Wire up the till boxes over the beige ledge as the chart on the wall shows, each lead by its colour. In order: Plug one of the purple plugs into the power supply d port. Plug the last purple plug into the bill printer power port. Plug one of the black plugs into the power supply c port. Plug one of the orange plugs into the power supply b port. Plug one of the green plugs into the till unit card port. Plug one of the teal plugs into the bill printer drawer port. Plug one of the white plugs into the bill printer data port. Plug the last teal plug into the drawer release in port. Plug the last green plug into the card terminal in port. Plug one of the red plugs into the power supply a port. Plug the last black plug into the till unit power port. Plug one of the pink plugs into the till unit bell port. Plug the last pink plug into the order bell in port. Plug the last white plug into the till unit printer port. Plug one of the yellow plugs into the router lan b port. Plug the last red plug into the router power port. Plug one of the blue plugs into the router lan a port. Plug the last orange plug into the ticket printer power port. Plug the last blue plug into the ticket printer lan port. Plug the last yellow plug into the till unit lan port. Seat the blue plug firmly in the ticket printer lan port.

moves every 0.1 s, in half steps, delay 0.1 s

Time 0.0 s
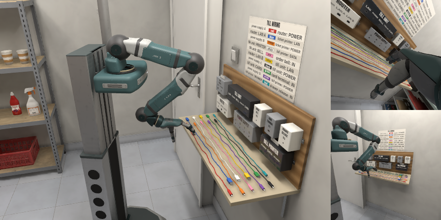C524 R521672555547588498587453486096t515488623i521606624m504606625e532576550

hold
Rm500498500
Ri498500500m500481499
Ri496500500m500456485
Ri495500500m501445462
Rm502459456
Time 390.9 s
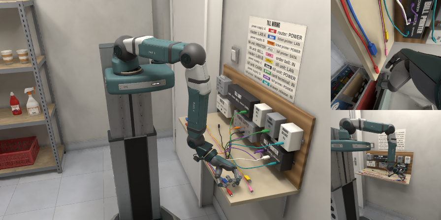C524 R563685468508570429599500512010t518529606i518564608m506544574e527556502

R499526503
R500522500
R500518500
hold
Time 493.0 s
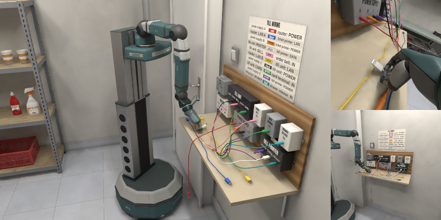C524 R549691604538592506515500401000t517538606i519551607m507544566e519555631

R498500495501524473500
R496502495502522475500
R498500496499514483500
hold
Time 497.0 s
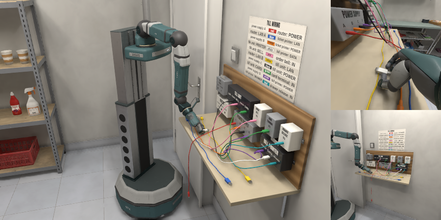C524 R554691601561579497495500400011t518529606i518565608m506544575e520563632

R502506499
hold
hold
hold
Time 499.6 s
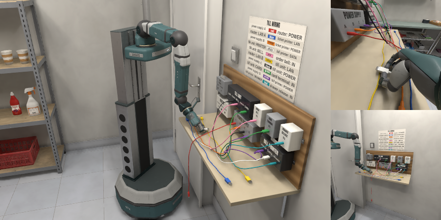C524 R555690600561579497495500400004t518533606i519559608m506544564e520563632

R499492498
R499496498
hold
hold
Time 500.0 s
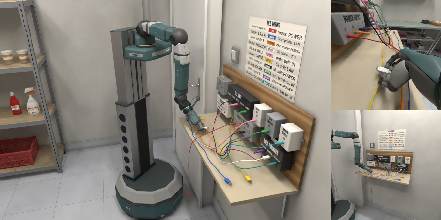C524 R554688600561579497495500400004t518533606i519559608m506545563e520561632

hold
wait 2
Rt500507497i500492496
Ri500493496
R500496500
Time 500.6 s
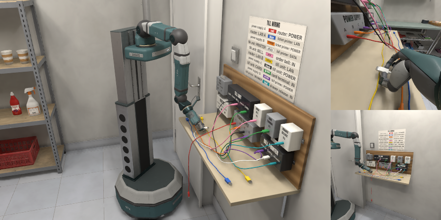C524 R554688600561579497495500400004t518533606i519559608m506545563e520561632

R500482500
R500462500t501506497
R494438496i501493497
R488418488499500503500
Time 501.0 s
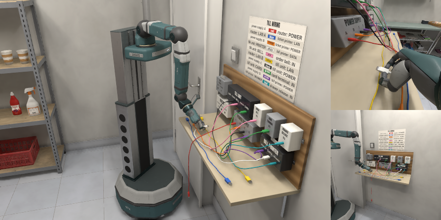C524 R554684600561579497495500400004t518533606i518559608m506545563e520557632

R484408474498502505500i501493496
R487406462498504505500t501508496i502492495
R493410450t500509496i502490495
R501414443500504504500t500506497i501494497
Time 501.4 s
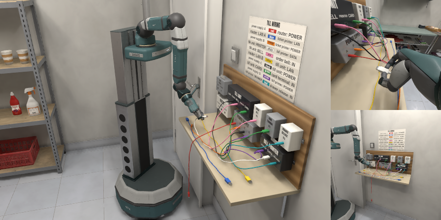C524 R551665594559580495493498400004t519533606i518559608m506545563e516537632

R511424432500502504500
R525436423498500505500
R544448421497496503500
R560460428497494503500
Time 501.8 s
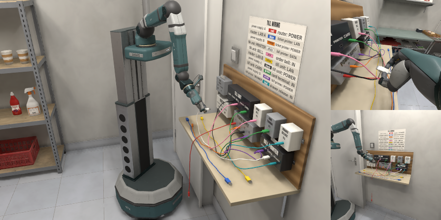C524 R554649580557582493492497400004t518533606i518559608m506545563e511524634

R580476449497490503500i501493496
R594490469500486504500t500508497i501492496
R597502487498484505500t500509496i502491495
R590510501497484503500t500510495i502489494
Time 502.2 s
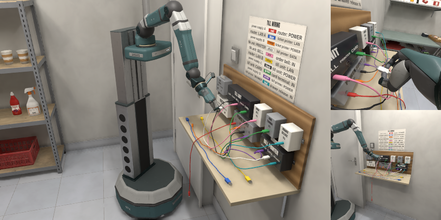C524 R573643568554584497501496400004t518533607i518559608m506545563e516527636

R574508509498486501500t501512494
R552504510498492501500t501513493i503487493
R527500508t501511494i502489494
R509500505500498500500t500507497i500492496
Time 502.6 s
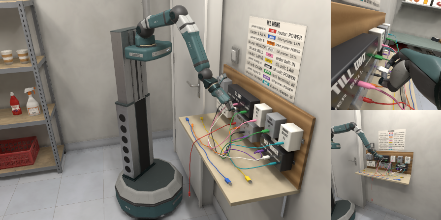C524 R586645570553585501509495401004t518533606i519559608m506545563e521532637

Rt500506497i498494496
R500500500i501494497
hold
hold
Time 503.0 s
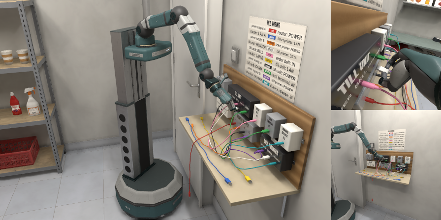C524 R588645570553585501510495401004t518533607i518559608m506545563e521532638

hold
hold
hold
R506500499495494504500
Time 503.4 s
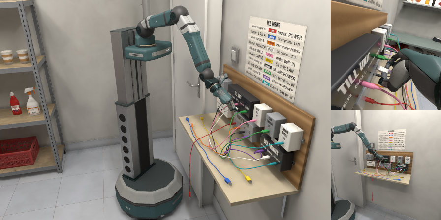C524 R588645570553585501510495401004t518533606i518559608m506545563e521532638

R512498501493488510500
R512500501495490509500
R510500502497494503500
R505500502
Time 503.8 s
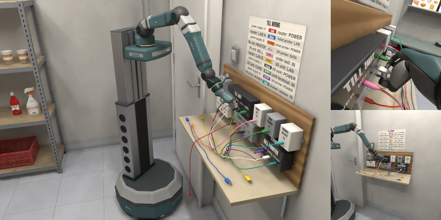C524 R589645571548587501517492402004t518533606i518559608m506545563e522532638

hold
hold
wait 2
R502500499
R504500500
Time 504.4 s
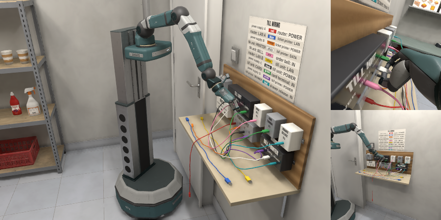C524 R590645571548587501517492402004t518533606i518559608m506545563e522533638

R507500501
R507500501
hold
R504498500500498500500
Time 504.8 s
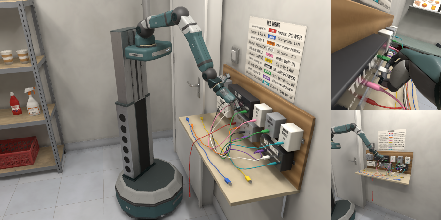C524 R591645571549587502517492402004t518533606i518559608m506545563e523533638

R507498501
Rt501506497i501493496
R504500500t501508496i501491495
Rt502509496i502490495
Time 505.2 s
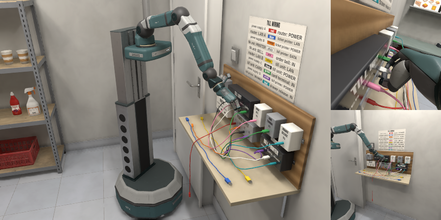C524 R592645571548587502518492402004t517533606i518559608m506545563e523533639

Rt502510495i502489494
Rt502511494i503488493
Rt502513494i503487493
Ri502487492
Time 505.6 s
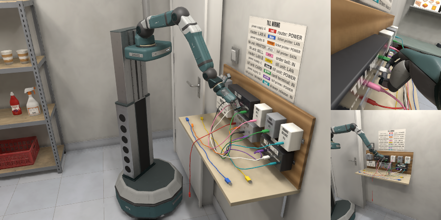C524 R592645571548587502518492402004t518533606i520559608m506545563e523533639

hold
Rt502515492i500484490
R504498500t504520489i505480487
R507498501t504520488i505479486
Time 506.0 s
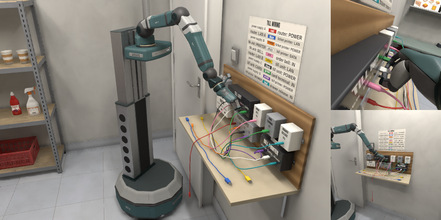C524 R592645571548587502518492402004t517534606i519559608m506545563e523533639

R510498502t504521488i504479485
R510498502
R512496501498498501500
R512496503
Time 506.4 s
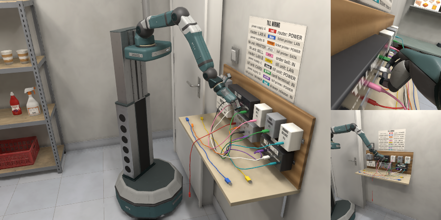C524 R592645571549587502518493402003t516534606i518560609m506545563e523533639

hold
R512496503
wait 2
R512498503499500498500
R515498504501502497500
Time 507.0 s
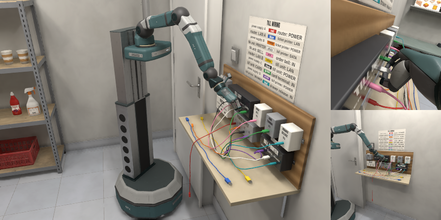C524 R593645571549587503518493402003t516534606i518560609m506545563e523534639

R515496504503502497500
R514496502501502497500
hold
R509496500499500498500
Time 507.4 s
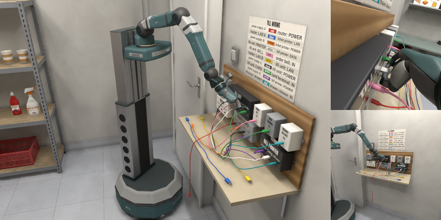C524 R594645572550586504516495401003t516534606i518560609m506545563e524534639

hold
hold
R502498499498500501500t504519489i505479486
R496498500t504518490i504480487
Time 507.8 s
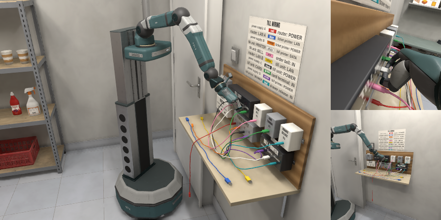C524 R594645572551586504516495401003t516534606i518560609m506545563e524534639

R496500500t504517491i504481488
R496500500500500500500
Rt503516491i504482489
R497498499
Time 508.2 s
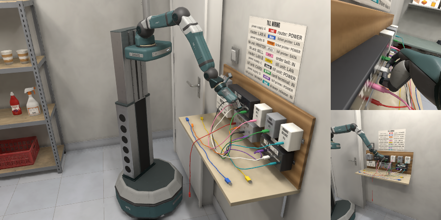C524 R594645572551586503515495401003t517534606i518559609m506545563e524534639

R497498499500500500500t502512493i503487492
Rt500504498i501495498
Rt500499500i500501500
Rt499497501i499503500
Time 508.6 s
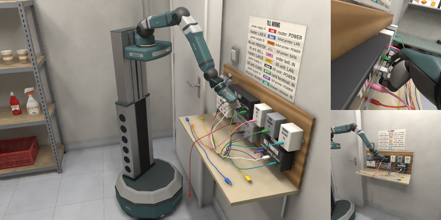C524 R593645572551586503515495401004t518534606i520559609m506545563e523534639

R501500502t500495501i499505499
Rt499493500i498508499m500499505
Rt499492500i499505499m500499506
Rt499492500m500500506
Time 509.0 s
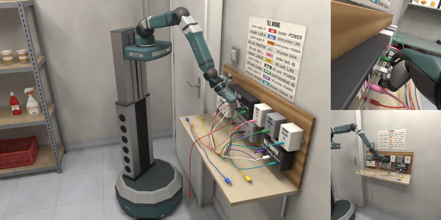C524 R593645571551586503515495401010t517530606i517566608m506544565e523533639

Rt500491501i500501500m500500506
Rt500491501m500500505
R497500503t500491501m500499504
R491482504t500490502i500502501m500500502
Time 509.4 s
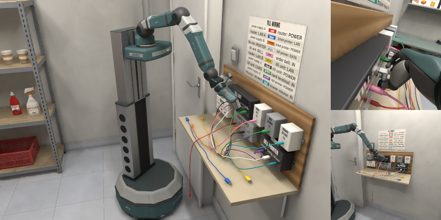C524 R593644571551586503515495401010t517529605i518565607m506544572e523533639

R483462505i499503501
R472452517496496506500t499491501i500501500
R469450529490488513500t500502500
R471458543488480516500t500507500i500499500
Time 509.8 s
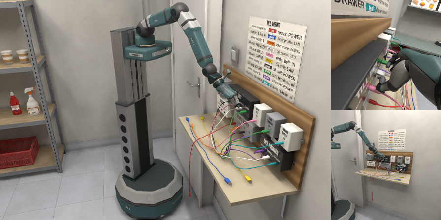C524 R590638573550587502516494402021t517520607i517567608m506544574e521526640

R476466550487478519500
R485480535492484512500
hold
R501502502
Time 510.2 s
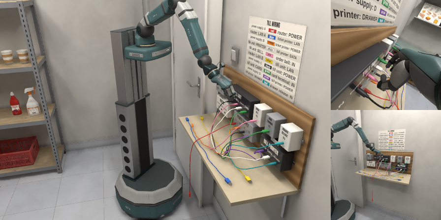C524 R584631581539592500530488405014t517526607i517567608m506544574e518515645

hold
R501500502500500500500
hold
Rt500500501i499501502
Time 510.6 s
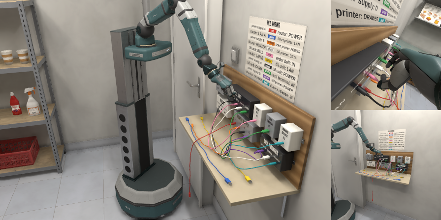C524 R584631581539592501530488406014t517527607i517567608m506544574e518515645

R501500497t501494508i498509510
Rt502480516i497523516
Rt501469515i499531513
Rt499469508i501525506
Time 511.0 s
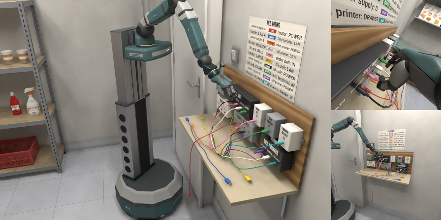C524 R584631581539592501530488406026t518520616i515578619m506544574e519515645

Ri501512500
Rt497491498i501506498
hold
hold
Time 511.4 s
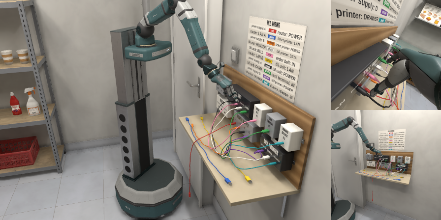C524 R584631581539592501530488406068t517489624i515600625m506544574e519515645

Rt499499500
hold
Rt500504501i500499500
R493500518496492506500t500517501i499489500
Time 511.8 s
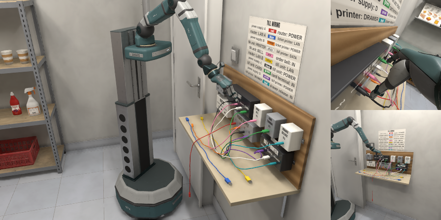C524 R584631581539592501530488406070t515487623i516601625m506544574e519515645

R482500543490482513500t500514501
R475498557486476517500t500513500i500493499
R473498562485474520500t500512500i500492499
R475500562485472520500t500513500i500489500
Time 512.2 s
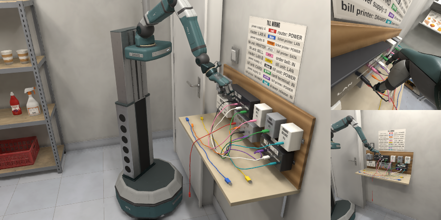C524 R581631589532595499542485410049t515503624i515590625m506544574e518511647

R478502558485472520500t500513500i500488500
R479500557485472520500t500510500i500488500
R479498555484472518500t500509500i500488500
R479500555484472518500t500508500i500493500
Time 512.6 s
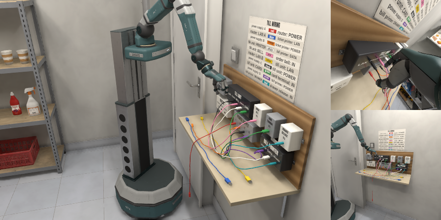C524 R575631601519598492562482423027t515518624i515576625m506544574e517506652

R480502553487472519500t500504500i500495500
R481502552486472517500t500503500i500496500
R480504553486472517500t500501500i500497500
R480510553484472518500t501511497i502488497m500500498
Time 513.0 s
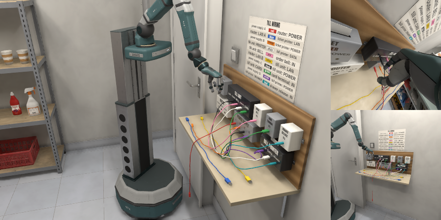C524 R570631612508598483579483440016t515525624i515568626m507544574e517502657

R480518553484470518500t500502499i500498499m499500500
R478532554485470515500t500500501i500502500m500500501
R478544554485472515500i499506501
R480562553486472513500t500498501i499503501
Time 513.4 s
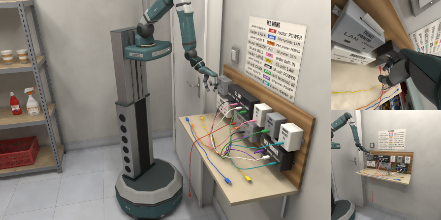C524 R564636624500595470592488464011t515528624i516564625m506544574e521503659

R481580550486474513500
R482594543488476512500
R484600538491480509500
R485602535492482508500
